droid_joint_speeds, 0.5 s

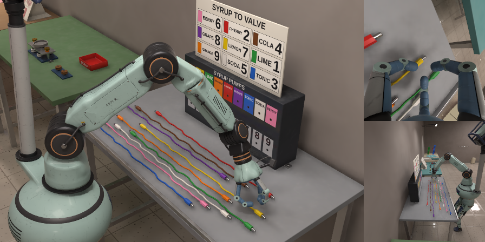R joints 31 43 97 123 -30 -10, 444 -410 49, 0 -54 -84, -88 -40 26, 29, tips 0 -23 133, 20 11 132, -20 11 132. Torso joints 305. Base. Camera -477 -1204 1101, 52 68 -52, 79 -61 0

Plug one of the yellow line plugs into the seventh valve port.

[0.00, 0.05, -0.03, -0.03, 0.01, 0.04, 0.80, 0.000, 0.000, 0.000, 0.000, 0.000, 0.000, 0.000, 0.000, 0.000, 0.000, 0.000, 0.000, 0.000]
